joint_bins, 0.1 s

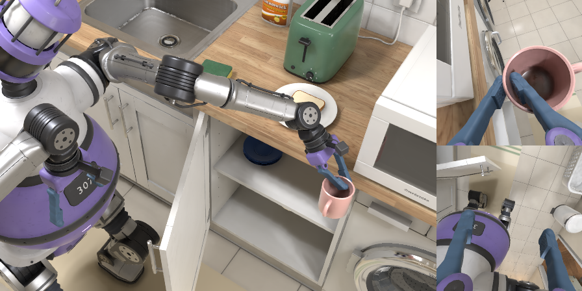R joints 126 35 -83 112 -52 103 -97, 330 -127 1143, 0 0 -100, 0 -100 0, 100. L joints 116 -14 137 76 -79 -40 -77, 720 365 949, 69 -4 -72, -5 -100 0, 4. Torso joints 167. Camera 885 -450 1985, -36 54 -76, 83 56 0

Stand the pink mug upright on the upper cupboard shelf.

128 128 128 129 128 128 128 255 115 127 125 117 134 132 131 0 129
